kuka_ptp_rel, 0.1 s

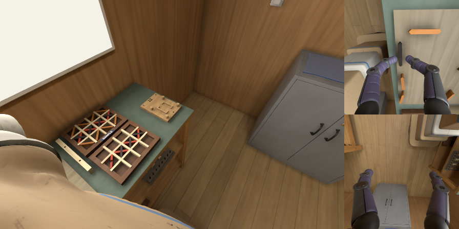R joints -15 133 18 136 -56 26 67, 262 -375 344, 0 0 -100, 0 100 0, 126, tips 0 -74 146, 0 74 147. L joints -49 56 -101 105 71 -26 -43, -238 356 54, 1 -1 -100, 3 100 -1, 18, tips 0 17 146, 0 -18 147. Torso joints 625. Base. Head 31 49. Camera 77 41 692, 56 34 -75, 52 -85 0

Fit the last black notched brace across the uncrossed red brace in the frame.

L: PTP_REL {A1 0.04, A2 -0.76, A3 -0.41, A4 -1.08, A5 0.52, A6 -0.16, A7 -0.41}
L: GRIP(18.6)
